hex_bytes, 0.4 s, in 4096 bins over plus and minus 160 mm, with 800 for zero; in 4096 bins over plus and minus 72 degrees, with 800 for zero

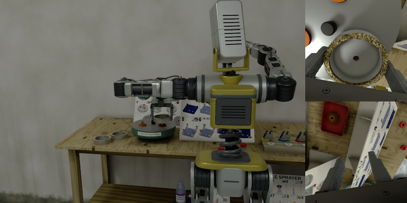R 437 231 1760, 0 100 1, 28 1 -96, 45. L 41 461 1657, 0 100 0, 99 0 -17, 100. Base. Camera 594, -1 21 98, 100 3 0

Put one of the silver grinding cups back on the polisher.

80080080080080080096F7FD7FD8698008008002F4800800800
